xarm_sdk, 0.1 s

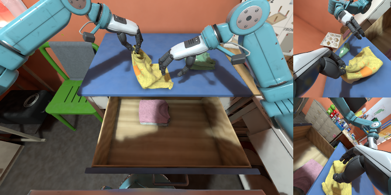R 525 -97 908, 10 16 -98, 4 99 16, 46, tips 15 17 124, 21 78 125, 4 78 125. L 635 52 934, 22 -14 -97, -24 95 -19, 0, tips 11 -45 122, 21 -55 125, 4 -57 126. Base. Head 0 55. Camera 219 0 1180, 57 0 -82, 0 -100 0
right.set_servo_cartesian([524.9, -97.0, 907.7, 170.6, 5.2, 176.7])
right.set_gripper_position(412)
right.move_thumb(15.3, 16.5, 124.2)
right.move_index(21.1, 77.8, 125.2)
right.move_middle(3.8, 78.3, 124.8)
left.set_servo_cartesian([634.7, 51.9, 934.3, -168.6, 10.1, -164.0])
left.set_gripper_position(0)
left.move_thumb(11.2, -44.6, 122.1)
left.move_index(21.1, -54.6, 125.5)
left.move_middle(4.3, -57.0, 125.9)
base.move(0.0, 0.0, 0.0)
head.move(-0.1, 54.9)

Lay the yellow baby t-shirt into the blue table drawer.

right.set_servo_cartesian([521.9, -84.8, 907.7, 171.5, 5.0, 176.8])
right.set_gripper_position(415)
right.move_thumb(15.2, 15.9, 124.2)
right.move_index(21.1, 77.4, 125.2)
right.move_middle(3.7, 77.7, 124.8)
left.set_servo_cartesian([620.1, 85.3, 920.2, -165.9, 9.9, -165.0])
left.move_thumb(16.7, -56.1, 117.6)
left.move_index(20.1, -42.7, 120.8)
left.move_middle(4.7, -50.1, 122.6)
base.move(0.1, 0.0, 0.0)
